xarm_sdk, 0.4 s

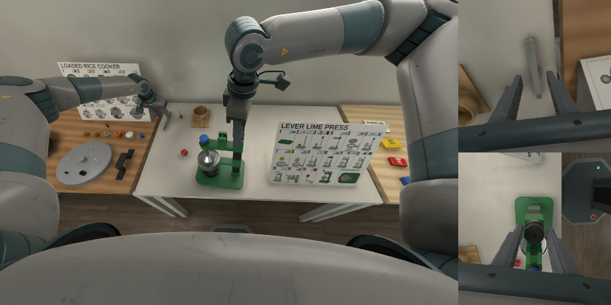R 438 -15 311, 0 0 -100, -98 22 0, 43. L 759 408 60, 26 -1 -97, 2 100 0, 45. Base. Camera 126 5 702, 53 2 -85, 4 -100 0
right.set_servo_cartesian([438.0, -15.1, 310.9, 179.9, -0.3, -102.5])
right.set_gripper_position(287)
left.set_servo_cartesian([759.4, 408.3, 60.5, -179.8, 14.8, 179.1])
left.set_gripper_position(297)
base.move(0.0, 0.0, 0.0)

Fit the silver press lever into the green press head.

right.set_servo_cartesian([438.4, -15.1, 311.2, 179.8, -0.4, -108.8])
right.set_gripper_position(3)
left.set_servo_cartesian([759.4, 408.2, 60.4, -179.8, 14.8, 179.1])
